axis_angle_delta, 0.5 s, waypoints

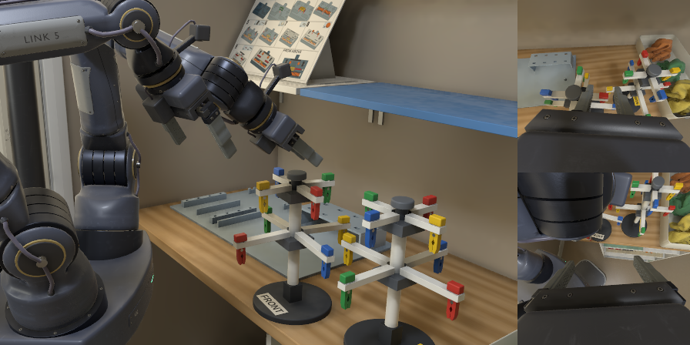R 308 -134 405, 38 41 -83, 73 -68 0, 110. L 488 13 349, 69 37 -62, 45 -89 -3, 38. Base. Camera 405 -973 597, -1 96 -28, 100 1 2

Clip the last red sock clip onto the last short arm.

right position: 0.0 0.0 0.0
left position: 0.2 -0.2 5.1; rotation: 0.22 0.86 -0.45 0.1; gripper: 11.0
base: 0.0 0.0 0.0
